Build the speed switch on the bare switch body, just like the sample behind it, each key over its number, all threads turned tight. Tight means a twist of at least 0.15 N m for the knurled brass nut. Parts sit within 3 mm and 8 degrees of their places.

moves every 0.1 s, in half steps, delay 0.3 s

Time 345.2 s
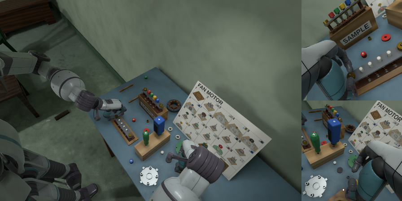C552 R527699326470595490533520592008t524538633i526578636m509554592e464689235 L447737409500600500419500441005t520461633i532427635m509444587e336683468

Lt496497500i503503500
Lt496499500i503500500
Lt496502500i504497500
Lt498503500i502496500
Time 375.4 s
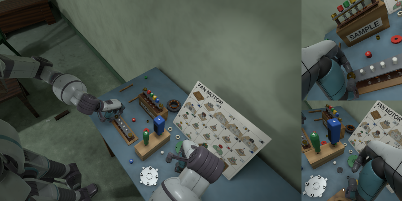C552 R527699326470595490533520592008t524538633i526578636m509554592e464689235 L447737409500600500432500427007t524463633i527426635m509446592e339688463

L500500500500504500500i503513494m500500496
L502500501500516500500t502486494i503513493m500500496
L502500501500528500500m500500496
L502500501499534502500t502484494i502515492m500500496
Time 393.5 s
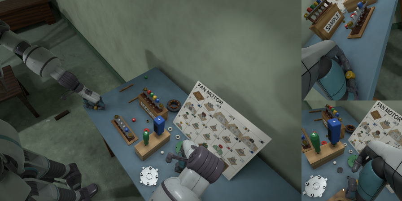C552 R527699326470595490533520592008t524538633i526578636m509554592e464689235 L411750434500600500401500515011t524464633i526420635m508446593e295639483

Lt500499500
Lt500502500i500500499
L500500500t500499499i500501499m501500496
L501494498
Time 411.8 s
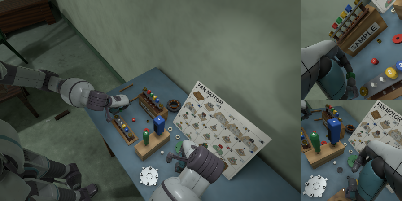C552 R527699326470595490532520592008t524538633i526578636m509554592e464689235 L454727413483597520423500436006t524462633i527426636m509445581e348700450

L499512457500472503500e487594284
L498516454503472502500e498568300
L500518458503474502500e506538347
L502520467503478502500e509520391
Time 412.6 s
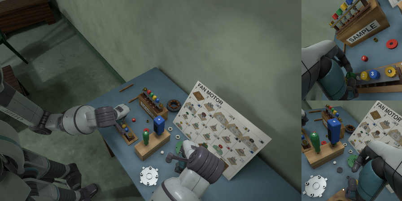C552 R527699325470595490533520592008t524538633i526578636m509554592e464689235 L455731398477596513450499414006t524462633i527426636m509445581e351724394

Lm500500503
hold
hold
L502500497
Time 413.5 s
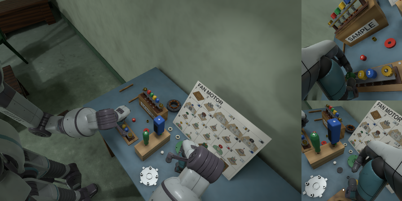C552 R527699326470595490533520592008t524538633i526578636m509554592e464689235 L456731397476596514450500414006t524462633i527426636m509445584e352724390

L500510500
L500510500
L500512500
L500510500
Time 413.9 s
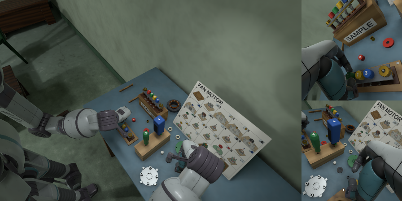C552 R527699326470595490533520592008t524538633i526578636m509554592e464689235 L456733397476596514450500414006t524462633i527426636m509445584e352724390

L500508500
hold
hold
hold
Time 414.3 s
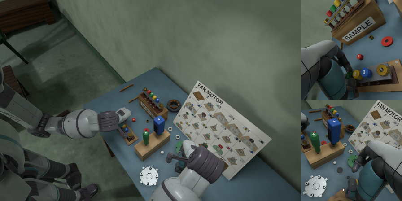C552 R527699326470595490533520592008t524538633i526578636m509554592e464689235 L456736397476596514450500414006t524463633i527426636m509446585e351724389

Lt500499500i500501499
Lt500499500i500501500
Lt500501500i500499500
hold
Lt500502500i500499500
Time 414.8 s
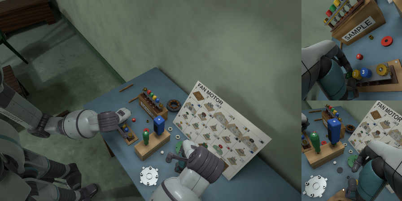C552 R527699326470595490533520592008t524538633i526578636m509554592e464689235 L456736397476596514450500414007t524463633i527426636m509446585e351724389

Li500499500
Lt500505500i499495500
Li499492499m500500504
Lt500502500m500500506
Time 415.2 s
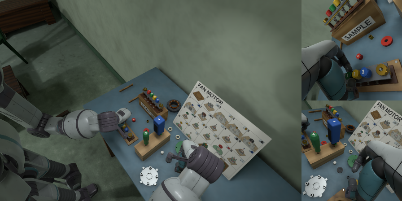C552 R527699326470595490533520592008t524538633i526578636m509554592e464689235 L456736397476596514450500414009t524464633i527425636m509446585e351724389

Lt500499500m500500506
L500496500i500499500m500500504
L500488500
L502478504497504498500
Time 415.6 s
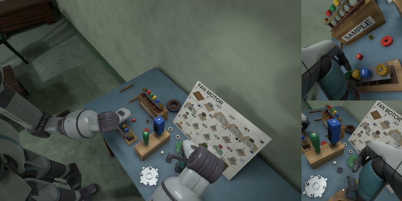C552 R527699326470595490533520592008t524538633i526578636m509554592e464689235 L456736397476596514450500414016t524468633i526417635m509446589e351724389

L505466506495514497500
L507466510491524496500m500500501
L511474513488532496500e486494540
L513486517485536494500e477494545
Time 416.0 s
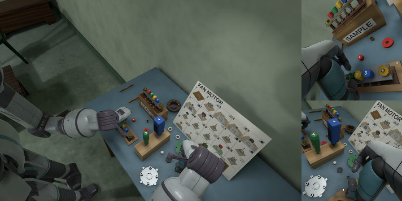C552 R527699326470595490533520592008t524538633i526578636m509554592e464689235 L456733397477596513448499415015t524467633i526417635m509446592e351724390

L513492519486536492500e472494546
L513500517483538493500
L514502518483538493500
L514504518483538493500
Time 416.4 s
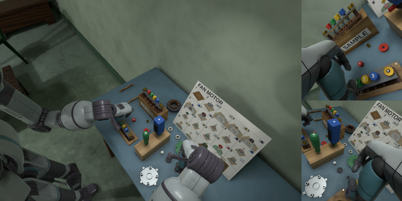C552 R527699326470595490533520592008t524538633i526578636m509554592e464689235 L459728399483598510430495429015t524467633i526417635m509446593e349723397

L514506518484538491500
L514508518484538491500
L513512519484536491500
L513516519483536493500
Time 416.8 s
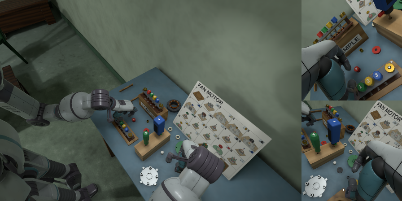C552 R527699326470595490533520592008t524538633i526578636m509554592e464689235 L462729402488599503414492450015t524467633i526417635m509446593e344722405

L514520518483538493500
L514522518483538493500
L513524519483538493500
L513530519483538493500
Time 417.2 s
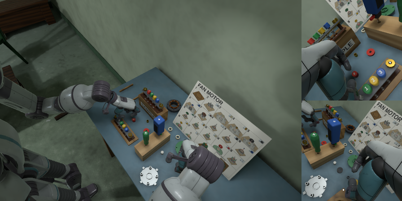C552 R527699326470595490533520592008t524538633i526578636m509554592e464689235 L465731405493600496403492475015t524467633i526417635m509446593e339719415

L515536520483536493500
L514538518485534494500
L512538514487528493500
L509530511491520496500
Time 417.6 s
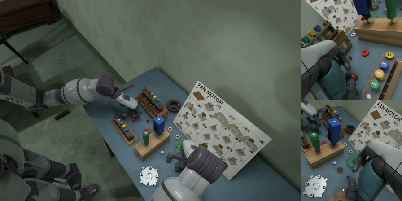C552 R527699326470595490533520592008t524538633i526578636m509554592e464689235 L468736408495599487400495502015t524467633i526417635m509446593e336715425

L504518505
hold
hold
hold
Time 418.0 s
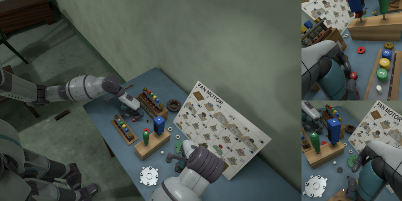C552 R527699326470595490533520592008t524538633i526578636m509554592e464689235 L470743411495598481402499520015t524467633i526417635m509446593e337712431

hold
L501504498
L505506496
L506508495
L506506495
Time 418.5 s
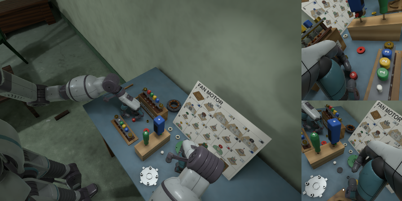C552 R527699326470595490533520592008t524538633i526578636m509554592e464689235 L470743411496598480402500520015t524467633i526417635m509446593e337712431

L505508496
L505508496
L504510498
L504510498
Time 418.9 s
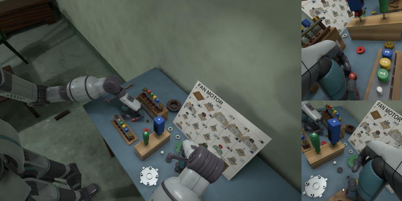C552 R527699326470595490533520592008t524538633i526578636m509554592e464689235 L471744410495598480402499520015t524467633i526417635m509446593e338712431

L503510500
L501510498
L500512500
L498512499
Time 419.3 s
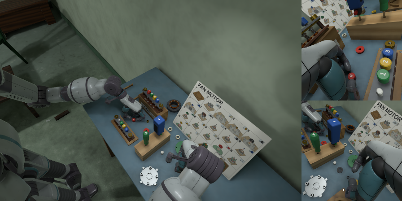C552 R527699326470595490533520592008t524538633i526578636m509554592e464689235 L472746409495598480402500520015t524467633i526417635m509446593e338713430

L500512500
L500510500
L500510500
L500500500
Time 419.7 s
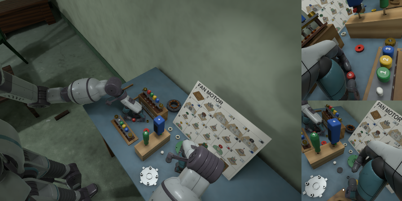C552 R527699326470595490533520592008t524538633i526578636m509554592e464689235 L472748409495598480402499520015t524467633i526417635m509446593e338713429

hold
hold
hold
hold
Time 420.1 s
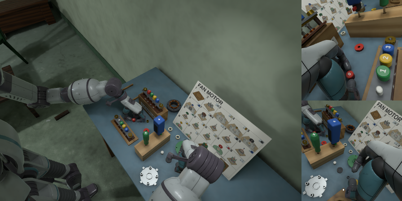C552 R527699326470595490533520592008t524538633i526578636m509554592e464689235 L472749409496598480402500520015t524467633i526417635m509446593e338713429

Li500500501
Lt500499500i500501500
Lt500495500i500504500
Li501505500
Li501505500
Li501505500
Lt500499500i500505500
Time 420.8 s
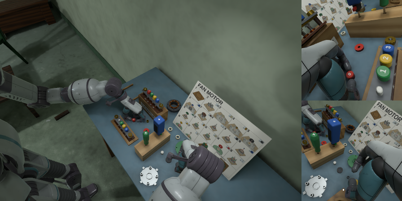C552 R527699326470595490533520592008t524538633i526578636m509554592e464689235 L473749409496598480402500520013t524466633i526418635m509446593e338713429

Lt500503500i500501500
Lt500500499i500501499m500500497
Lt500499499m500501496
L500494500t500496499i500503499
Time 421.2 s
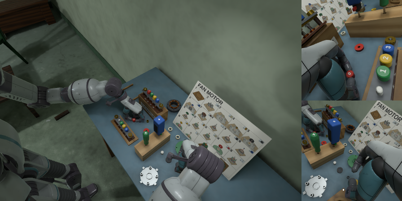C552 R527699326470595490533520592008t524538633i526578636m509554592e464689235 L473749409496598480402500520007t524462633i527424635m509446593e338713429

L500484500m500500496
L497466498m500500496
L492452497500498500500t501497499i501503499m500500496
L482440494500496500500m500500496
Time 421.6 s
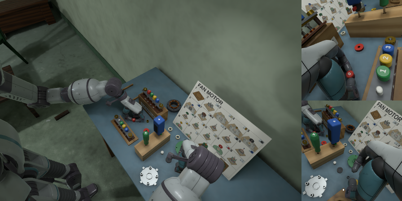C552 R527699326470595490533520592008t524538633i526578636m509554592e464689235 L473749409495598480402499520007t524463632i527424635m509447589e338713429

L471436489500492500500m500500496
L458440483500488500500m500499497
L447450477500486500500
L443462476500486500500i500504499m500498498
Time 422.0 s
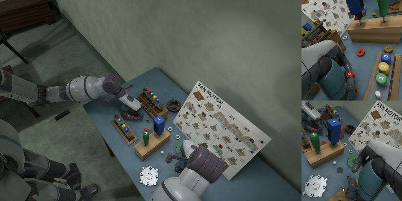C552 R527699326470595490533520592008t524538633i526578636m509554592e464689235 L471740408496598480402500519006t524462632i527425635m509447585e337712431

L443476476500486500500
L452490481500488500500
L461504482500490500500
L477516491e472506477
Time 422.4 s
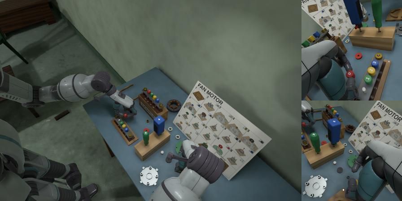C552 R527699326470595490533520592008t524538633i526578636m509554592e464689235 L460729404499598480400500508006t524462632i527425635m509445581e326713429

L491522496e483506483
L500518500e496502492
hold
hold
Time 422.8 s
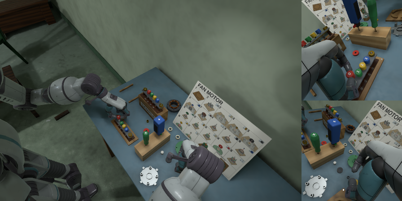C552 R527699326470595490533520592008t524538633i526578636m509554592e464689235 L453730401500598480400501502007t524462632i527426635m509444580e319713425

hold
hold
L499500502
L500502503
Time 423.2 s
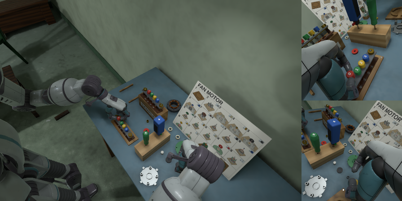C552 R527699326470595490533520592008t524538633i526578636m509554592e464689235 L453732401500598480400501502007t524462632i527426635m509444580e319714424

L500506503
L502510501
L500512500
L500512500500498500500
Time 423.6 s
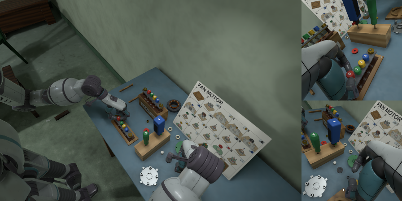C552 R527699326470595490533520592008t524538633i526578636m509554592e464689235 L453732402500598480400501502007t524462632i527426635m509444580e319714424

L500510500
L498512499
L498512499
L498512499
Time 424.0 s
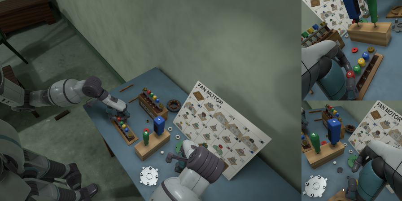C552 R527699326470595490533520592008t524538633i526578636m509554592e464689235 L453734402500598480400500502007t524462632i527426635m509444580e318714424

L500508500
L500506500
hold
hold
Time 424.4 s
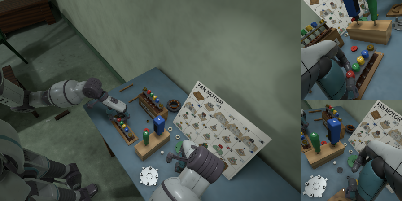C552 R527699326470595490533520592008t524538633i526578636m509554592e464689235 L453737402500598480400500502007t524462632i527426635m509444580e317714423

hold
L500502500500494500500
L499502502500488500500
L497500500500484500500
L499500502500484500500
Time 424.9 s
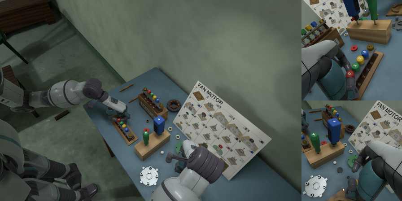C552 R527699326470595490533520592008t524538633i526578636m509554592e464689235 L453737402500598480400501502007t524462632i527426635m509444580e317714423

hold
L500502500
hold
hold
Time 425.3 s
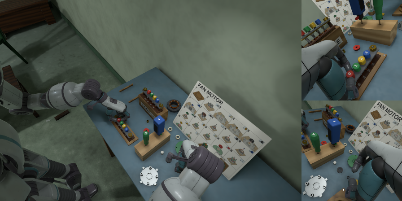C552 R527699326470595490533520592008t524538633i526578636m509554592e464689235 L453737402502598480400500491007t524462632i527426635m509444580e316716418

Lt500499500i500502499
Lt500501500i500501500
Li500499500
Lt500501500
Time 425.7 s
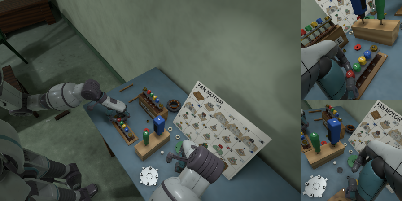C552 R527699326470595490533520592008t524538633i526578636m509554592e464689235 L453737402502598480400500491007t524462632i527426635m509444580e316716418

Lt500501500i500498500
Lt500502500
Lt500503500i499497500
Lt500502500m500500501
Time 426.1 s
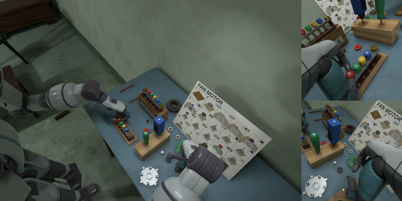C552 R527699326470595490533520592008t524538633i526578636m509554592e464689235 L453737402502598480400500491009t524463632i527424635m509444580e316716418

L500496500t500500501i499497500m500501506
L499490502500498500500t500498501i500498500m500501509
L498478503502498501500m500501509
L497468505502498501500m500500506
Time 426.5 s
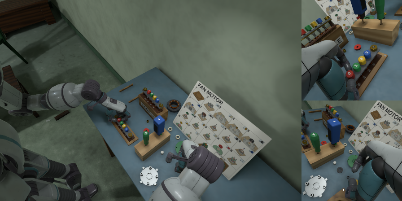C552 R527699326470595490533520592008t524538633i526578636m509554592e464689235 L453737402502598480400500491013t524466632i526422635m509444581e316716418

L492452514506494502500m500500504
L485440524509490501500
L477430535513484502500
L472428546517480504500
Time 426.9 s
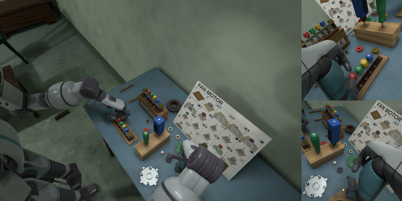C552 R527699326470595490533520592008t524538633i526578636m509554592e464689235 L452732403502598481401500489011t524464633i526420635m509446591e317716419

L470434550518480506500
L472444546517482504500
L476458537514484505500
L483472527511488505500
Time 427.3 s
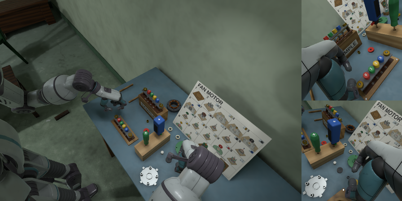C552 R527699326470595490533520592008t524538633i526578636m509554592e464689235 L447718411502600491402500478011t524464633i526420635m509446593e318715422

L491484516508492503500
L497494508
hold
hold
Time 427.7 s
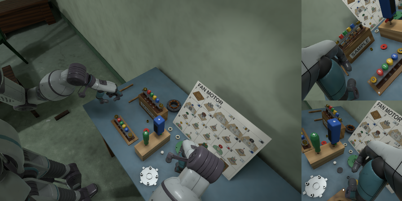C552 R527699326470595490533520592008t524538633i526578636m509554592e464689235 L443711418500600499405500468011t524464633i526420635m509446593e319713425

hold
hold
hold
hold
